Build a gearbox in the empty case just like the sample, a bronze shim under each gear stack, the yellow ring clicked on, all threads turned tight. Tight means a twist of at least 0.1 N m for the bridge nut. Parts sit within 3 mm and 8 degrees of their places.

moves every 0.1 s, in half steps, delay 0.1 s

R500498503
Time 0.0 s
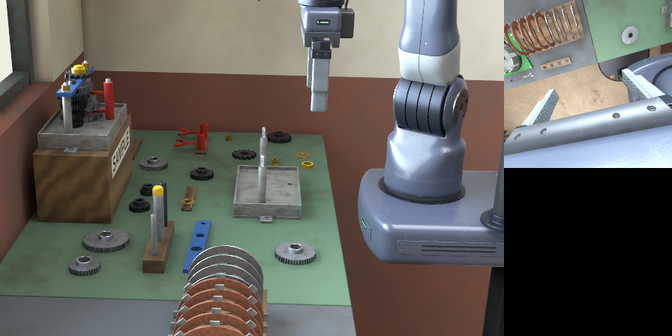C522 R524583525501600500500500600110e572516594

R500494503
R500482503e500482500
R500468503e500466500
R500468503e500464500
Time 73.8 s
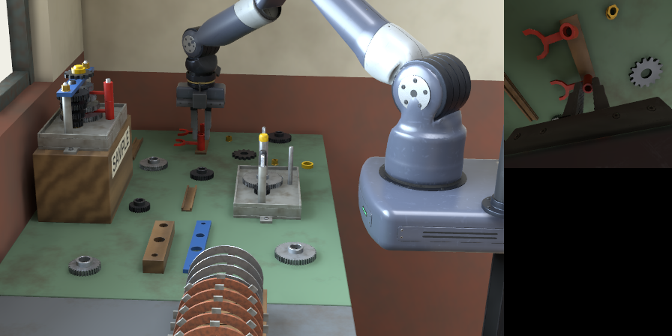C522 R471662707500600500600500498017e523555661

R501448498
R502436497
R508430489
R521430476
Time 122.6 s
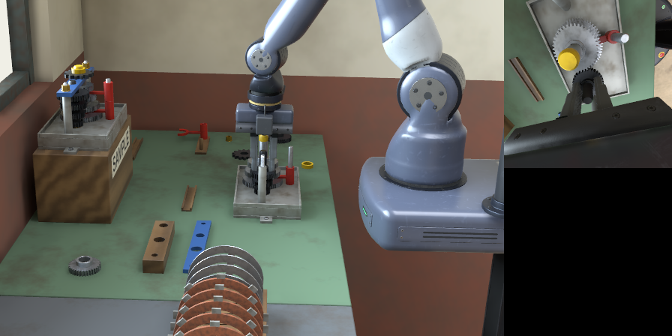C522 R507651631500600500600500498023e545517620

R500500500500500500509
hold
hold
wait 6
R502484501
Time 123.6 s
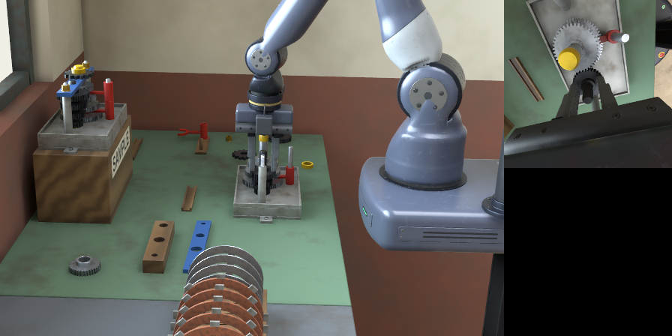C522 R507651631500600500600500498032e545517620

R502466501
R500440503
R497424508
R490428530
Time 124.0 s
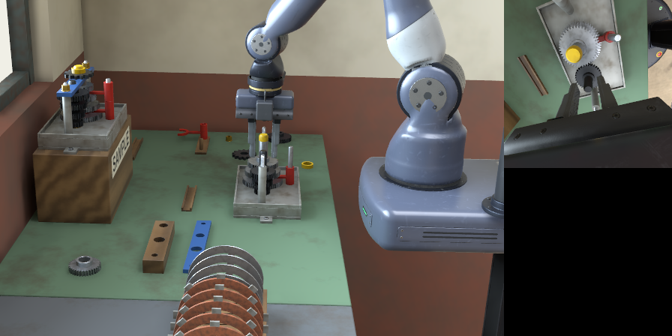C522 R507641632500600500600500498032e552514618

R480448557498500499503
R470470583
R464490598501500498500
R462502604
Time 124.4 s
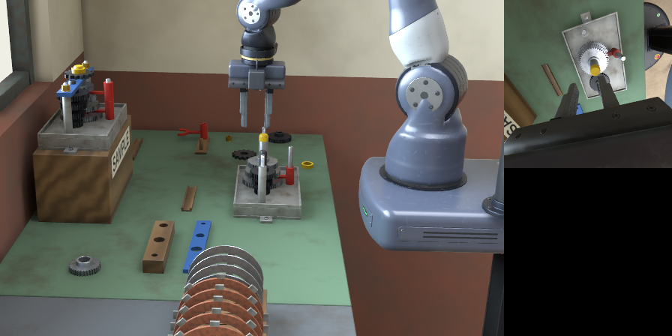C522 R502632645500600499600500498035e557513619

R462510604
R463516602
R463520600502500501503
R463524600
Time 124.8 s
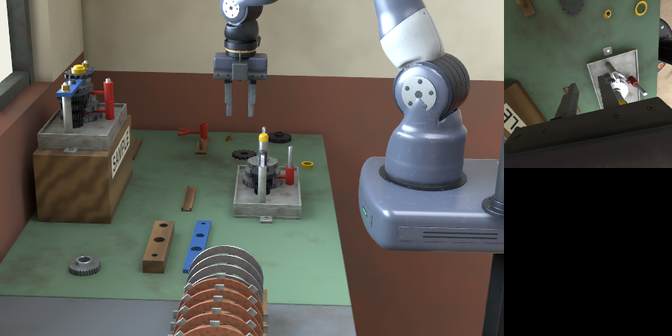C522 R493634668500600499600500498036e547519631

R462526601
R462526601
R463526600
R464528598
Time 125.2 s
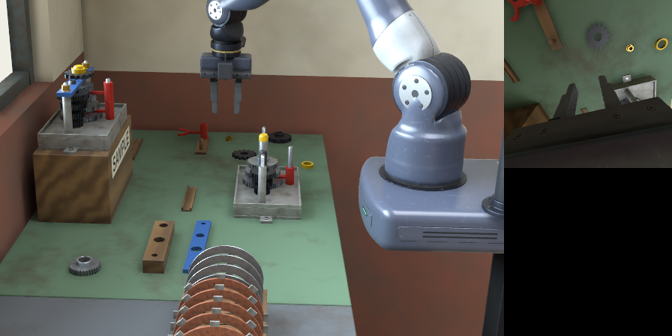C522 R486639687500600499600500499038e538529645

R464530598
R464530598
R465532596
R466536592
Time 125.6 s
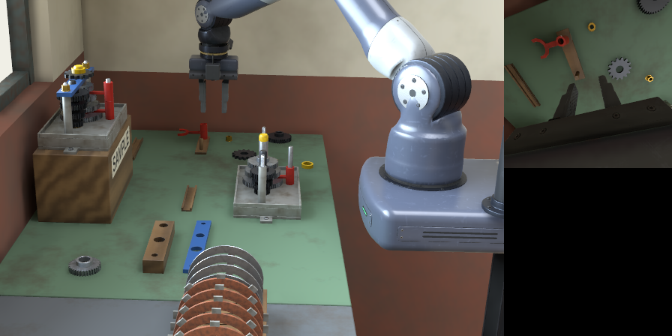C522 R477647712500600499600500499038e531544658

R469538582
R478536556
R490528530
R497512510
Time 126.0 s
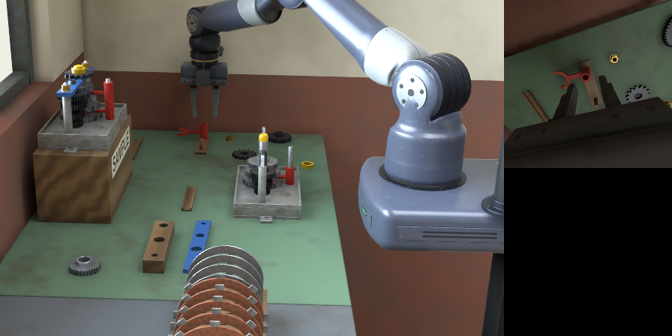C522 R471655727500600499600500499038e525563669

hold
hold
hold
hold
hold
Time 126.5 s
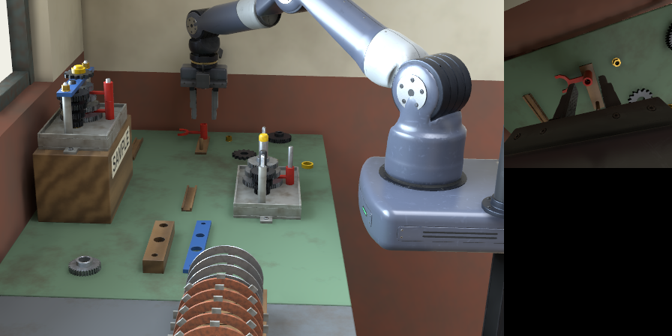C522 R471656728500600500600500499038e525565670

R501498496
hold
hold
hold
R501510498500500500494
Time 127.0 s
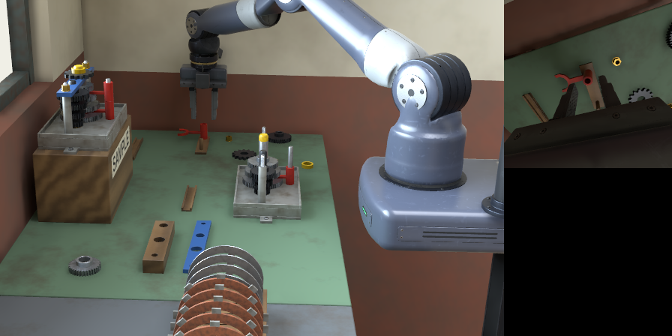C522 R471656727500600500600500499038e525565670

R500524500500502500489
R500530500
R501526498
hold
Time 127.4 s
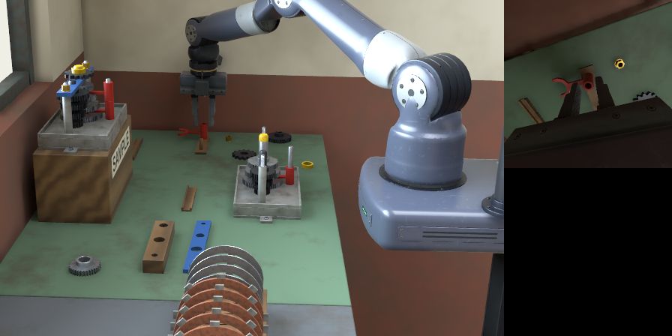C522 R471660728500600500600500498027e524568671

R501502498
hold
R501500498500500500484
hold
hold
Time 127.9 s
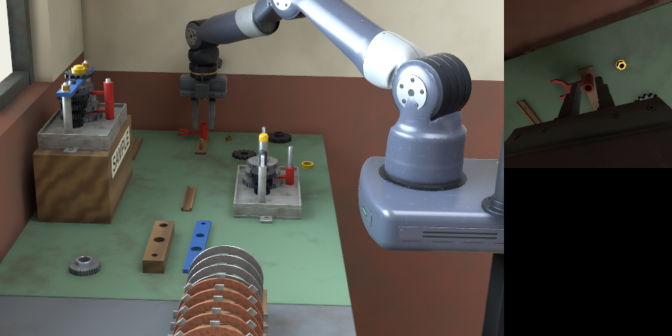C522 R471662727500600500600500498027e524569671

hold
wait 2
R501482498500500500490
R501464498
R501446498
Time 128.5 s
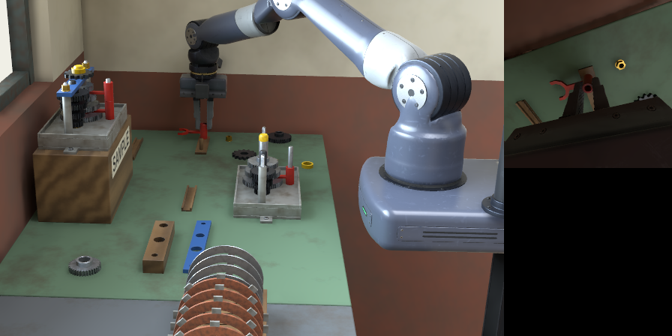C522 R471661727500600500600500498017e524568671

R502434497
R511428486
R520432470
R535438444
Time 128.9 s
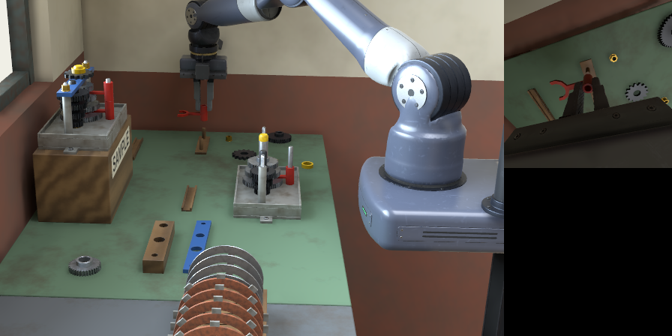C522 R471648726500600500600500498017e526560668

R548446423
R556452412
R557460408
R557466408
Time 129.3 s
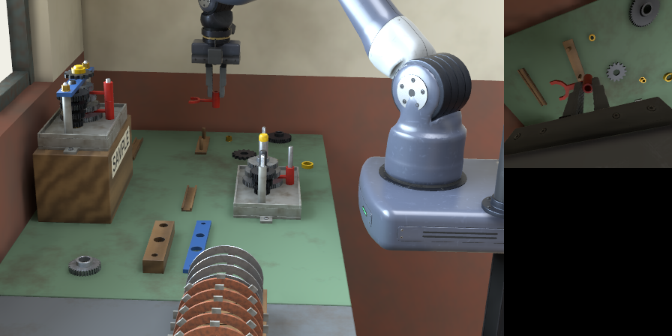C522 R481636712500600500600500498017e534540657

R558468406
R558470406
R558472406
R558476409
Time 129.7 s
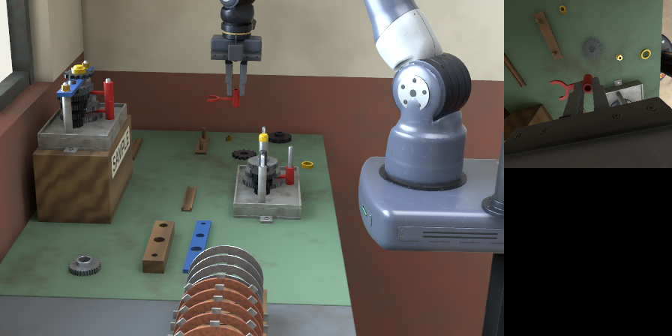C522 R493630691500600500600500498017e545524643

R559476404
R559478404
R558482406
R560486407
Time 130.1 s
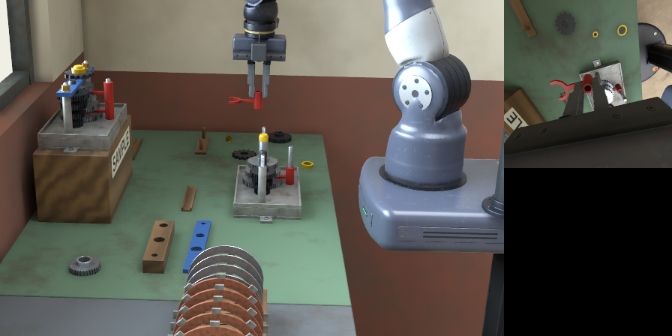C522 R505625671500600500600500498017e558514628

R556492409
R552504414
R545516426
R529524454
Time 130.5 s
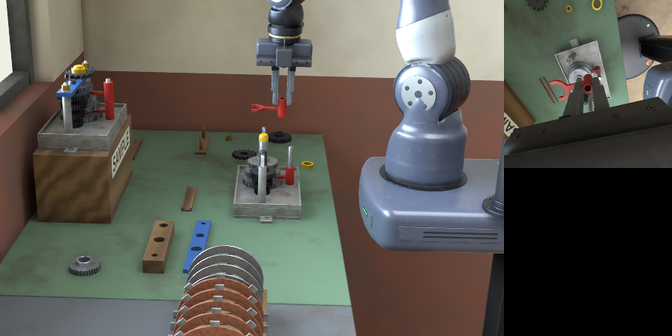C522 R518623651500600500600500498017e571509615

R512526481
R502516494
R500504500
hold
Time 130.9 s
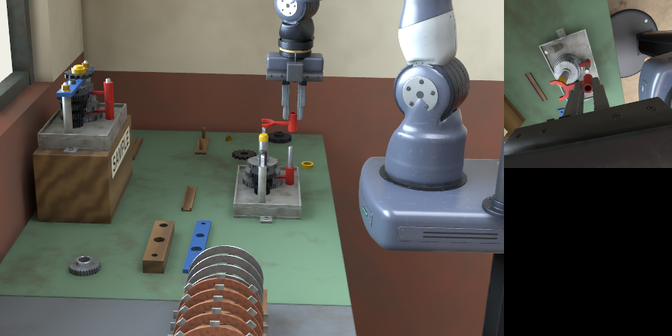C522 R522628644500600500600500498017e573509614

hold
hold
R500500500
hold
R499502502
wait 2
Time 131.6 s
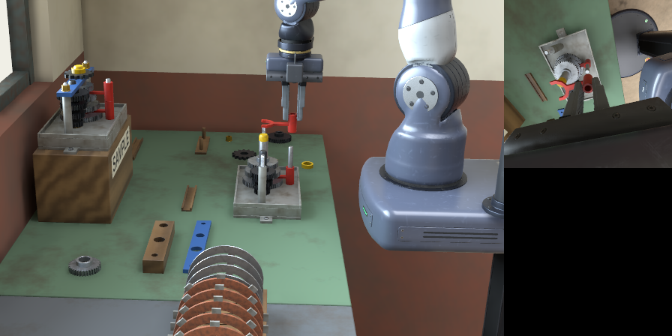C522 R522629645500600500600500498017e572509614

hold
R499514502
R499528502
R500534503
R500532503
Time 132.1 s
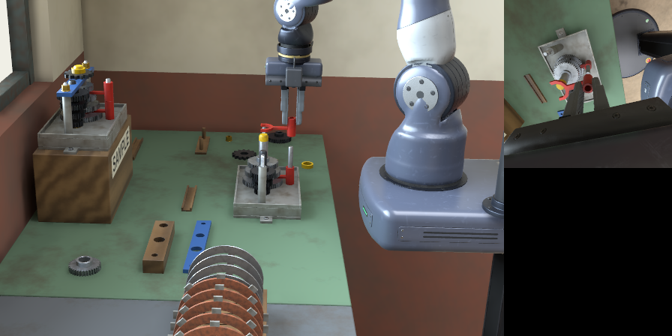C522 R521632645500600500600500498017e569510616

R500522500
R500514500
R500512500
R500512500
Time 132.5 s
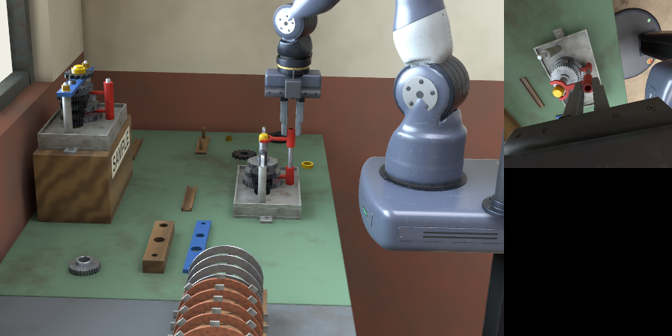C522 R521637645500600500600500497017e565511619

hold
hold
hold
hold
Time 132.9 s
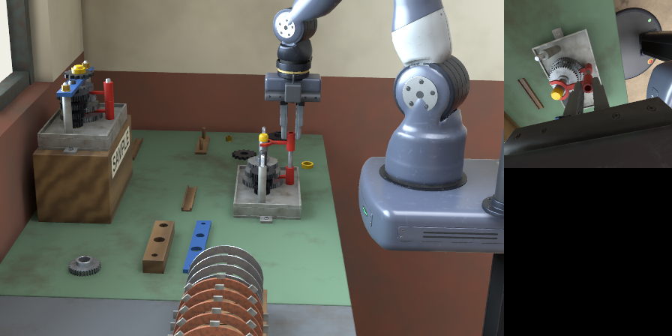C522 R521639645500600500600500497017e563511620

R502508501
R502518501
R503528500
R503530500
R503526500
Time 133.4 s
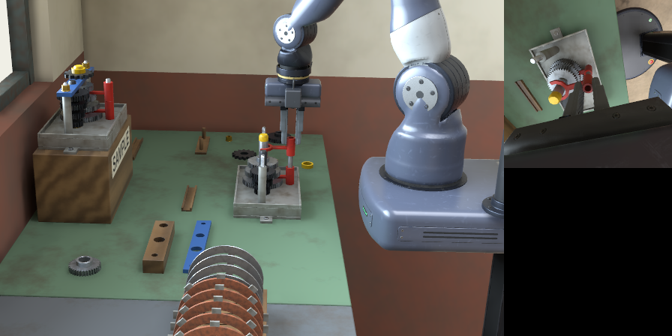C522 R521642645500600500600500497017e560512622

R500518500
R500514500
R500512500
hold
